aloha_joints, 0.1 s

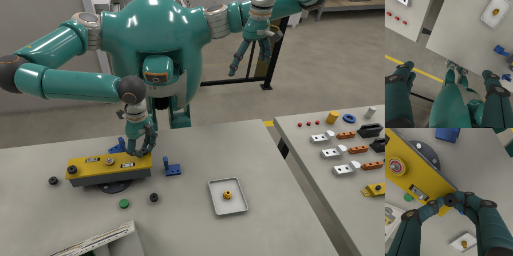R joints 95 52 -75 109 -87 87 122, 423 -95 952, -1 -1 -100, -72 70 0, 16, tips 0 -16 145, 12 18 146, -12 16 146. L joints 110 95 -60 128 -55 103 -1, 300 270 1152, 1 0 -100, 42 -91 1, 126, tips 0 75 145, 12 -74 147, -12 -74 147. Torso joints 470. Base. Camera 939 -50 1548, -69 15 -70, 20 98 2
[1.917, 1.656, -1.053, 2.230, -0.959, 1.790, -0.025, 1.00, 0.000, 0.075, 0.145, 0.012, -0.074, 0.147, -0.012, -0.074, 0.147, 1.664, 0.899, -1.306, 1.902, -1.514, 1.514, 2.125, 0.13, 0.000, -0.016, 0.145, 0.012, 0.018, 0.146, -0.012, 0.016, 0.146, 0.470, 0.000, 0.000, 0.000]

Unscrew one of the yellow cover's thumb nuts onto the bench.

[1.916, 1.656, -1.054, 2.231, -0.959, 1.789, -0.025, 1.00, 0.000, 0.075, 0.145, 0.012, -0.074, 0.147, -0.012, -0.074, 0.147, 1.653, 0.895, -1.289, 1.904, -1.523, 1.525, 1.633, 0.01, 0.000, -0.001, 0.139, 0.012, 0.005, 0.142, -0.012, 0.004, 0.142, 0.470, 0.000, 0.000, 0.000]
